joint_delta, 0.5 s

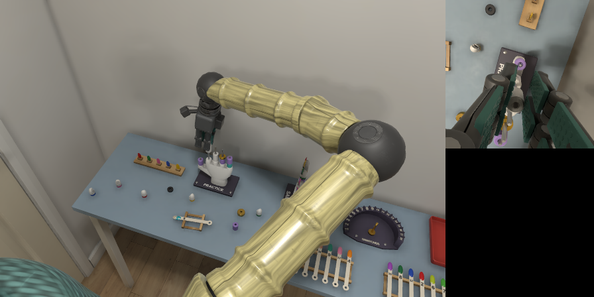R joints 119 46 56 104 -70 -66 -27, 751 -220 985, 4 13 -99, 96 -26 1, 18. Torso joints 631. Base. Camera -42 -338 1824, 67 5 -74, 8 -100 0

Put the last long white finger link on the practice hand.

R475499492503477526507494 B500500500
